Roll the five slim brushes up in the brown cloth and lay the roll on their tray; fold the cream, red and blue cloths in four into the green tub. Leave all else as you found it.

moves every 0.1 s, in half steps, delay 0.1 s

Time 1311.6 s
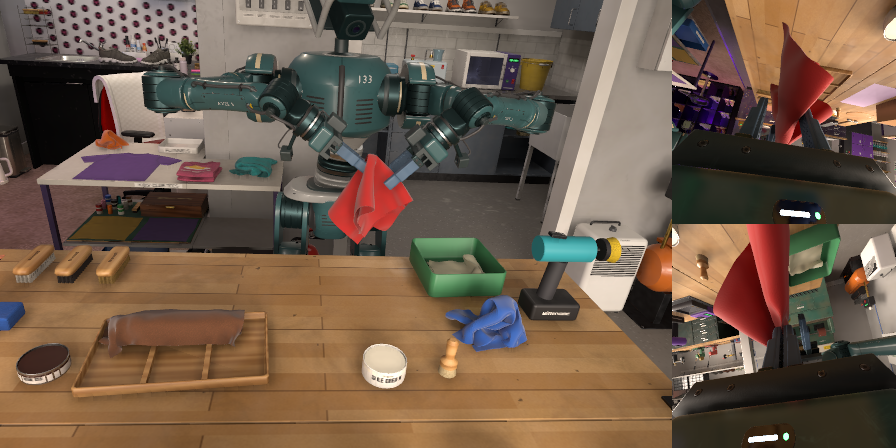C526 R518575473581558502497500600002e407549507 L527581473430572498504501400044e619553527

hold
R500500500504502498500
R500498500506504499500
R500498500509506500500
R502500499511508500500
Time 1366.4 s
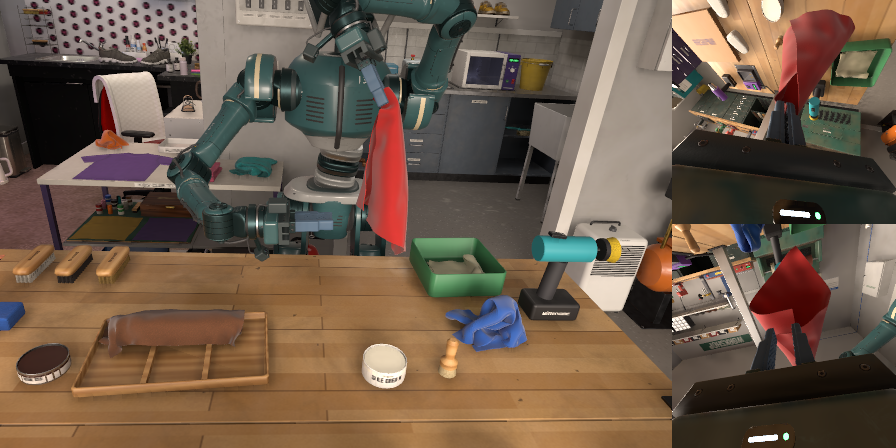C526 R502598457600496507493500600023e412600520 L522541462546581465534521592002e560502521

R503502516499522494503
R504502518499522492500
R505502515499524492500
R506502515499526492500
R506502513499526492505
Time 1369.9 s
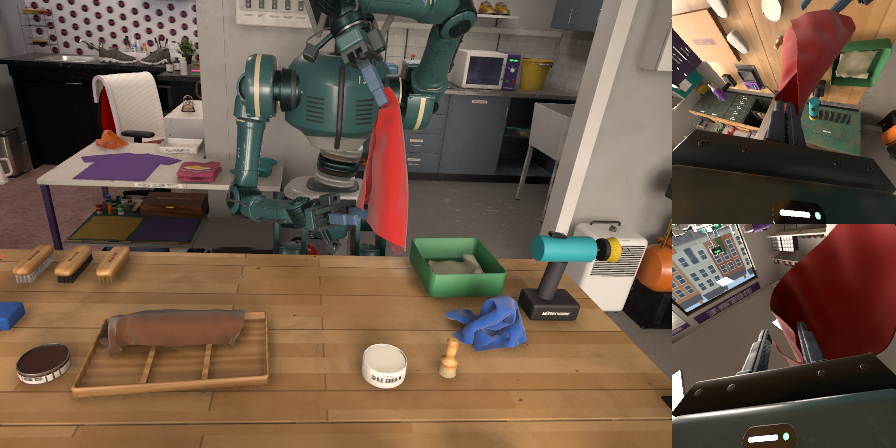C526 R518595458561469427576500564037e439630555 L522541462546581465534521592002e560502522

R509498490
R504498494
hold
hold
hold
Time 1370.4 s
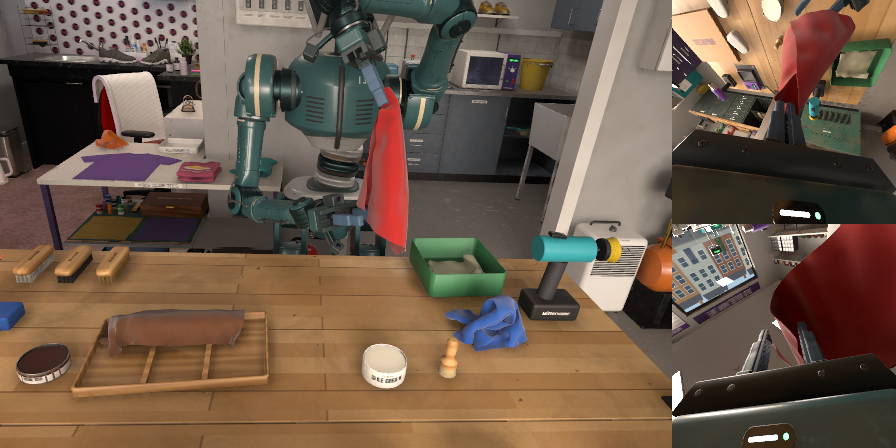C526 R520594456561469427576500565037e440630552 L522541462546581465534521592002e560502522

R500500500500500500493
hold
R502500499
hold
R500500500500500500492
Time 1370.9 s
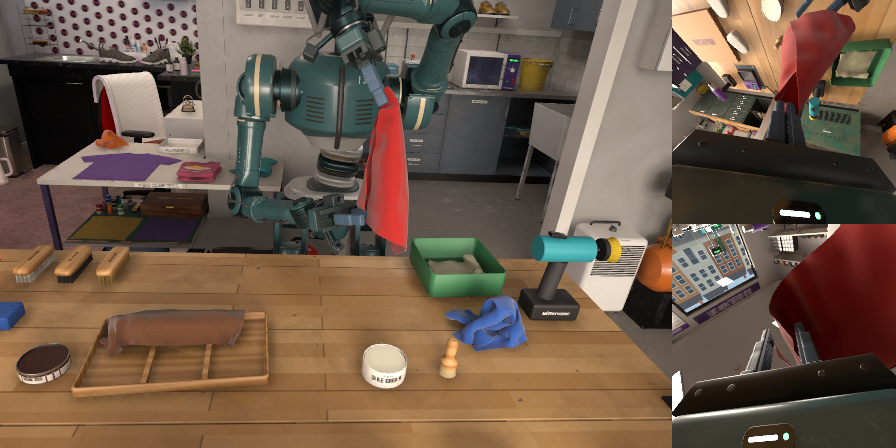C526 R520594456561469427576500565030e440630552 L522541462546581465534521592002e560502521

R500500500
R503500501500500500493
hold
R502500499500500500494
R502500499
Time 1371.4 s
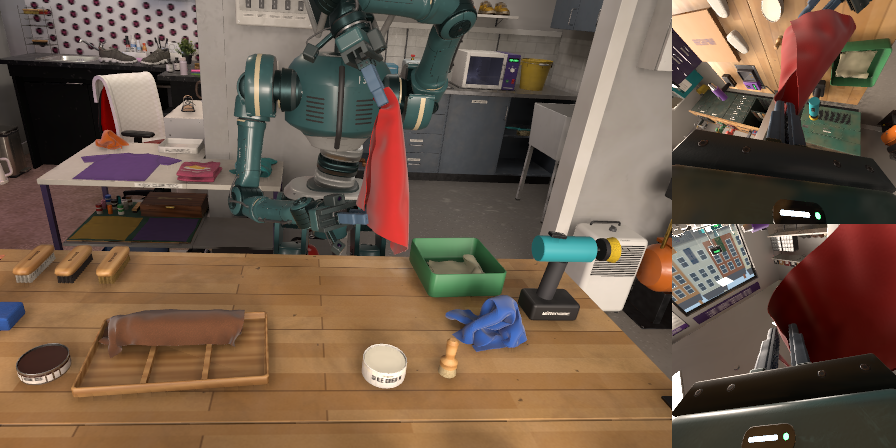C526 R520594456561469427576500565011e441630552 L522541462546581465534521592002e560502522

R502498499500500500497
hold
R500500500500500500507
hold
hold
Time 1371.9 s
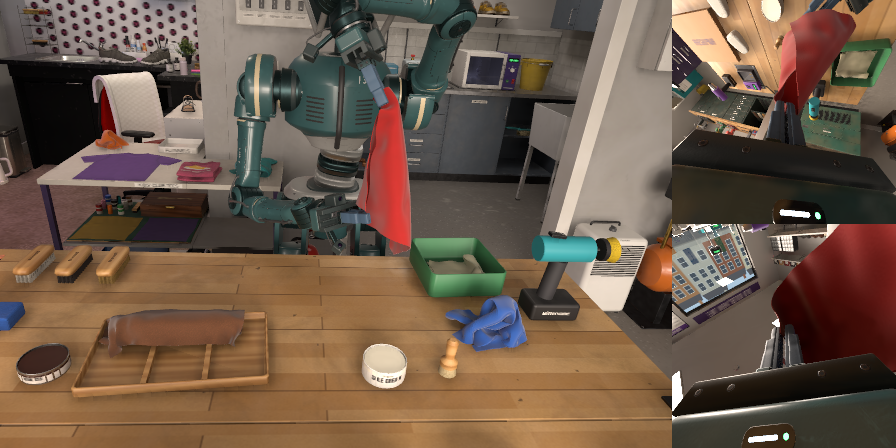C526 R521594456561469427576500565009e441630552 L522541462546581465534521592002e560502522

R500500500500500500497
hold
hold
R500500500500500500507
hold
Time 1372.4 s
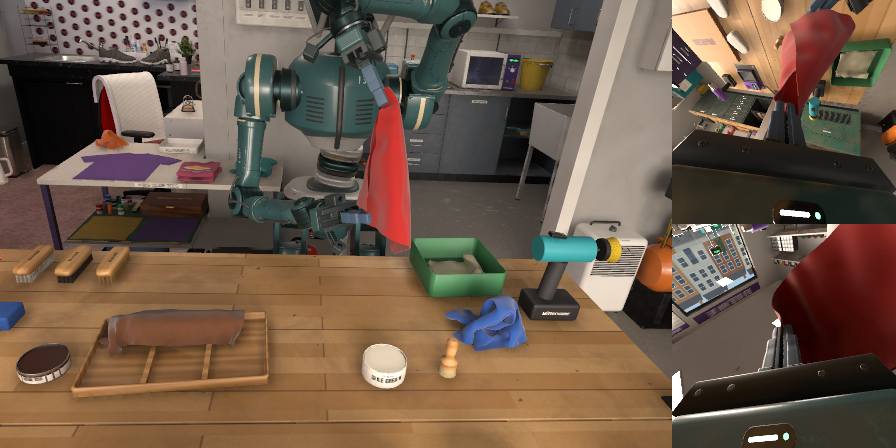C526 R521594456561469427576500565002e441630552 L522541462546581465534521592002e560502521

hold
hold
hold
R500500500500500500497
hold
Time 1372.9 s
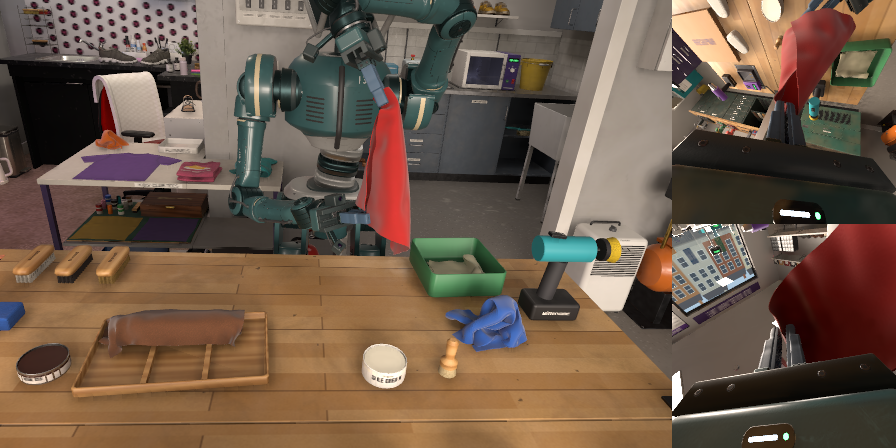C526 R521594456561469427576500565009e441630552 L522541462546581465534521592002e560502522

hold
R500500500500500500507
hold
hold
R500500500500500500497
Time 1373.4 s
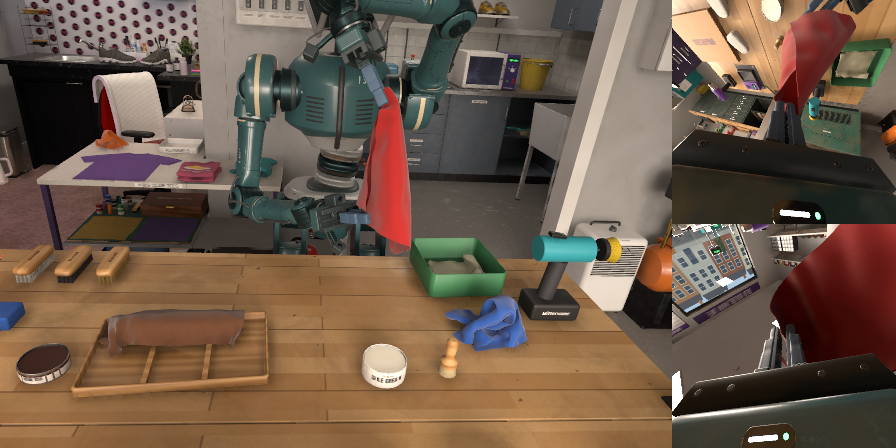C526 R521594456561469427576500565009e441630552 L522541462546581465534521592002e560502522

hold
R500500500500500500505
hold
hold
R500500500500500500497
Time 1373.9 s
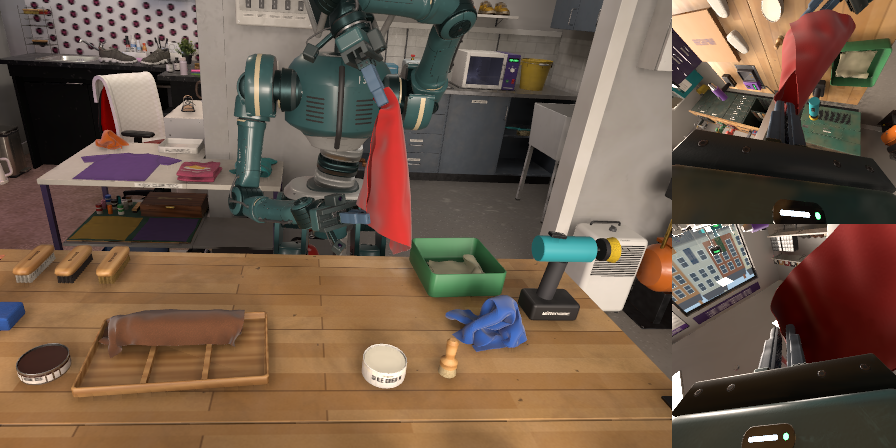C526 R521594456561469427576500565008e441630552 L522541462546581465534521592002e560502522

hold
R500500500500500500505
hold
hold
R500500500500500500497
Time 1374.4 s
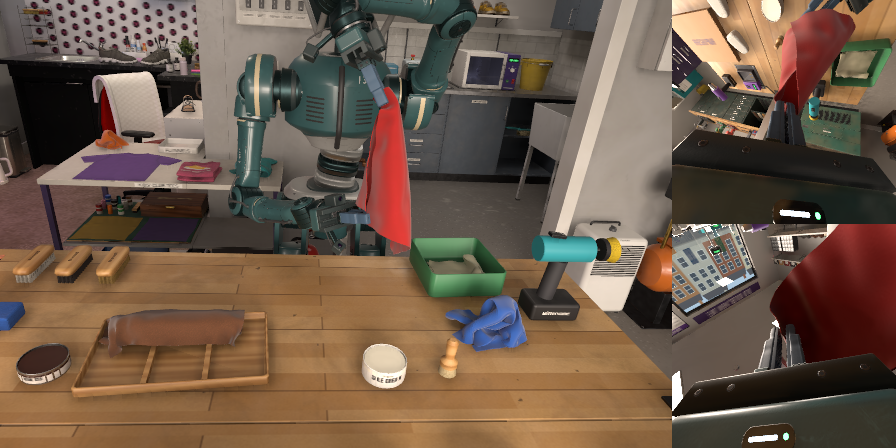C526 R521594456561469427576500565008e441630552 L522541462546581465534521592002e560502522

hold
hold
R500500500500500500507
hold
hold
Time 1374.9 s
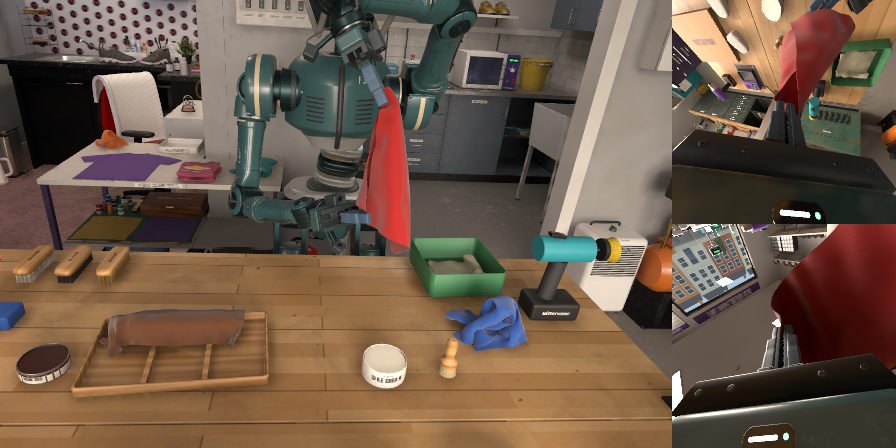C526 R521594456561469427576500565007e441630552 L522541462546581465534521592002e560502522

R500500500500500500497
hold
hold
R500500500500500500507
hold
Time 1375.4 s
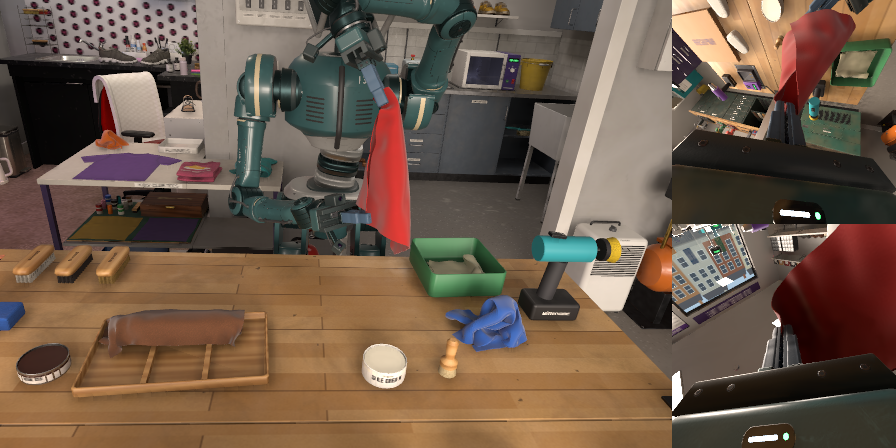C526 R521594456561469427576500565004e441630552 L522541462546581465534521592002e560502522

hold
R500500500500500500497
hold
R500500500500500500505
hold
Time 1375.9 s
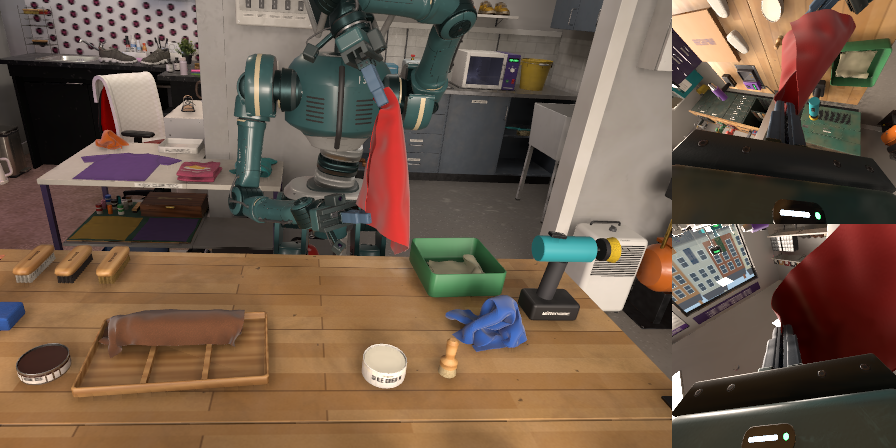C526 R521594456561469427576500565002e441630552 L522541462546581465534521592002e560502521

hold
R500500500500500500495
hold
hold
hold
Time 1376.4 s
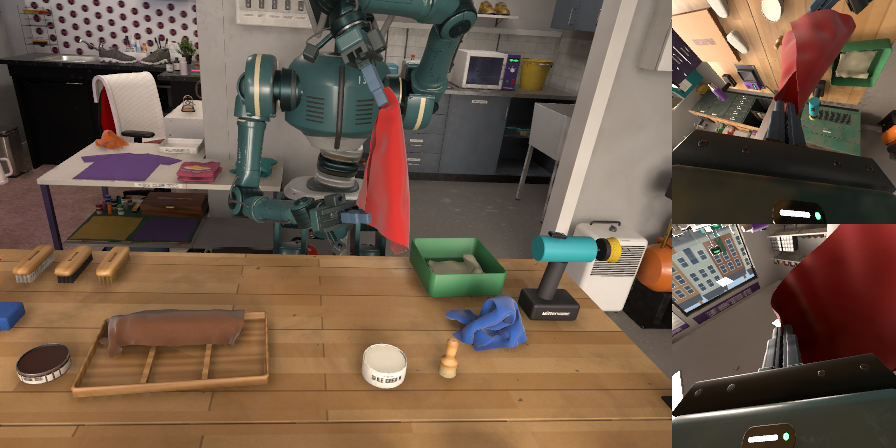C526 R521594456561469427576500565002e441630552 L522541462546581465534521592002e560502522

hold
hold
hold
hold
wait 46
R501498493501492502500
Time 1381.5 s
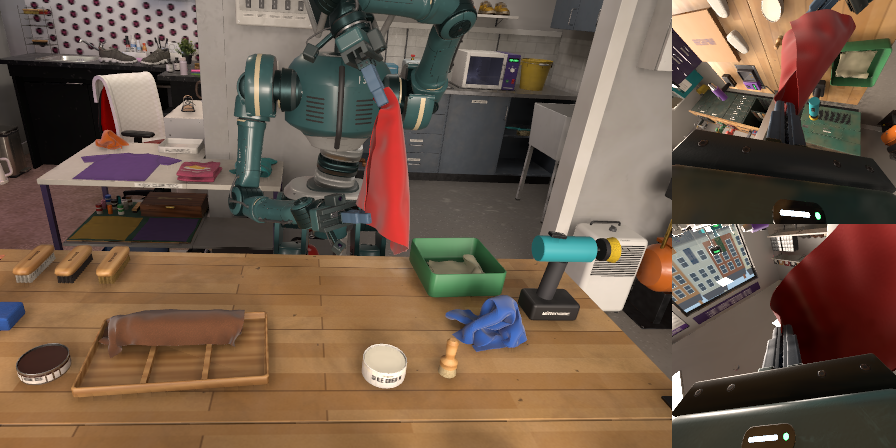C526 R521594456561469427576500565002e441630552 L522541462546581465534521592002e560502522

R499496483502484504500
R498498475503476503500 L500502500501500502500
R499498472504470505500 L502502499
R498496470505468507500e448450427 L502502499500500504500
R495494469505466507500e458446429 L502502499
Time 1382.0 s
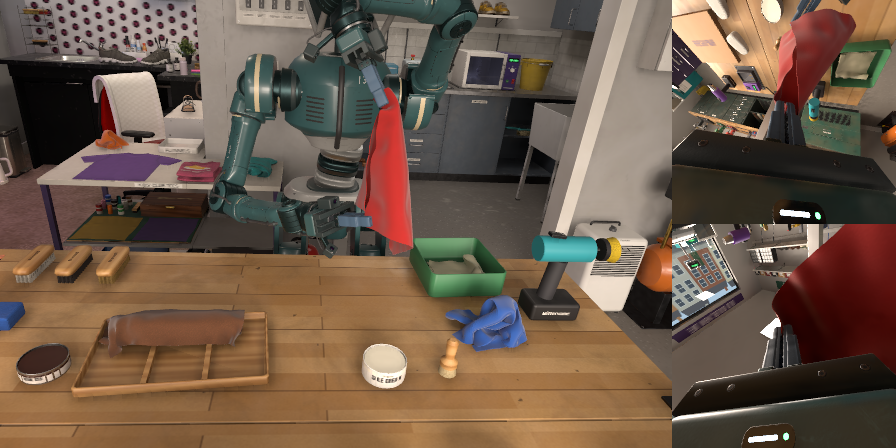C526 R521593450576473441562500579002e431624540 L522541462545582465534521592002e561502521

R495494469503466507500e472446436 L503502501502500504500
R495494474504466509500 L503500501502502504500
R495494483506470508500 L503500501500502504500
R493494488506472508500 L503500501501502506500
R493494494505474511500 L503500501501502506500
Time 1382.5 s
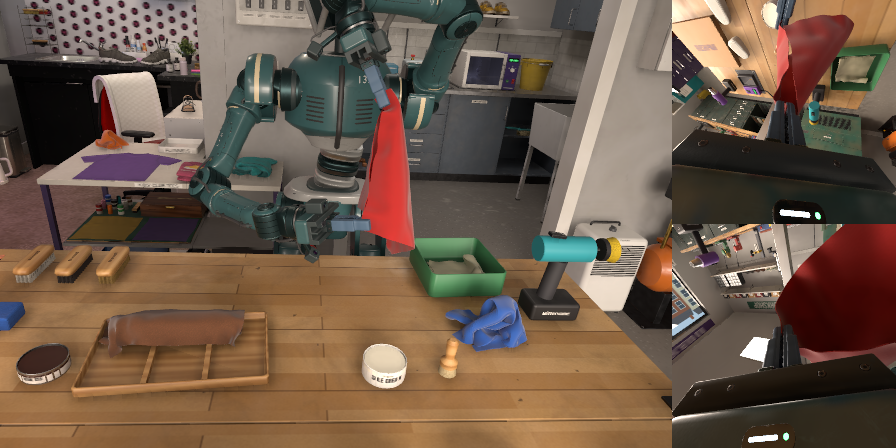C526 R519592443592481465535500594002e424610523 L523541462541584464534522591002e563502521

R490492498504476514500 L504500500501502508500
R487494499504478518500 L505500502502502510500
R483494501503478521500 L507500501503502512500e522498506
R479494503503478523500 L509500500504504514500
R477492502503478523500 L510498502502504514500
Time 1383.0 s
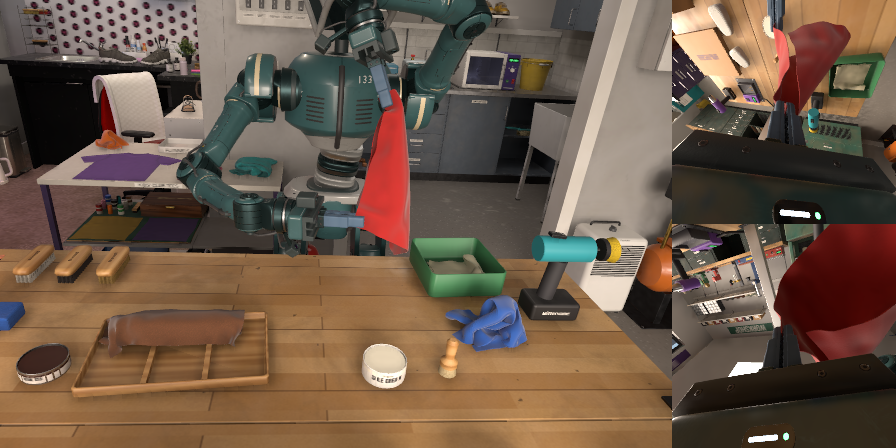C526 R516590443599496487513500599002e420598514 L524541462532588465534524591002e568502522

R477492502502480525500 L511500504503504516500
R475492502500484526500 L512500503503504516500
R475490502500488526500 L512500503504504518500
R475490502500490526500e485450487 L511500504504504518500
R473490508499494527500e476450491 L511502504504506520500
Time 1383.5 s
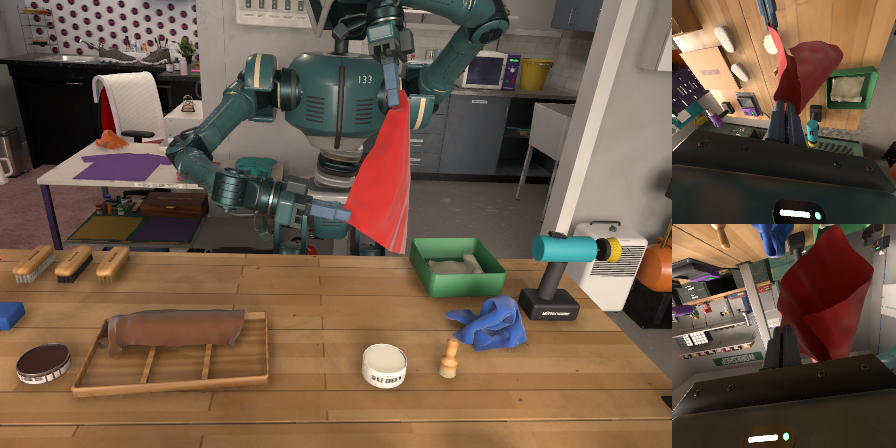C526 R509588444598520502498500600002e417584507 L527541463516593466534527590002e579503523

R473488512497498528500e469452498 L511504504503506523500
R471484519495500528500 L511506506503506523500
R470480526494500531500 L513508505504506524500
R468480532492500532500 L512512508506508528500
R467480534492502532500 L512514508504508529500
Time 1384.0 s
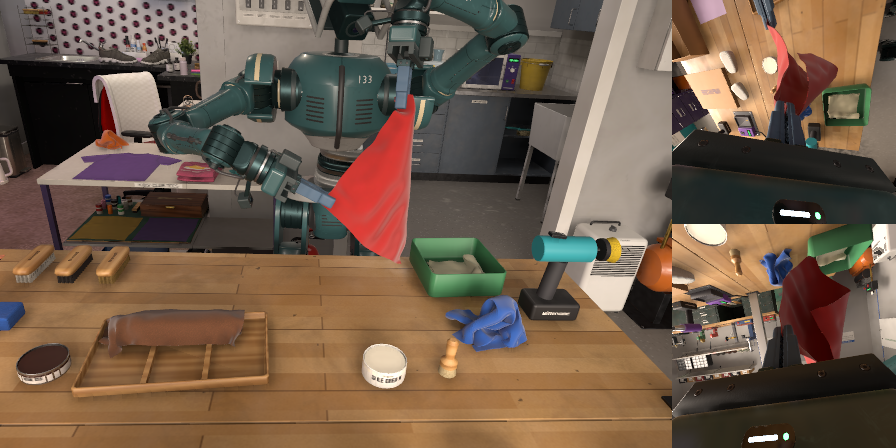C526 R501584449589546502496503600002e409571507 L530543465494595470534531589002e591508524

R467484534492502532500 L512514508504508529500
R469484533493502529500 L510516509506508528500
R472488532494502527500 L510518509505508526500
R473492529493502525500 L510518507505506526500e544534516
R476494526494502522500 L508520508505506526500
